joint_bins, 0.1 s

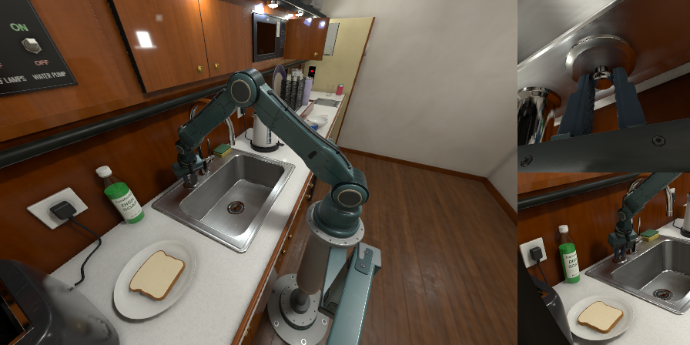R joints -8 47 88 11 25 22, 603 37 201, 35 -12 -93, 34 94 0, 20. Camera 59 423 695, 36 -71 -61, -89 -45 0

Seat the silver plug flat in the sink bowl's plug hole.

127 122 133 131 129 129 0
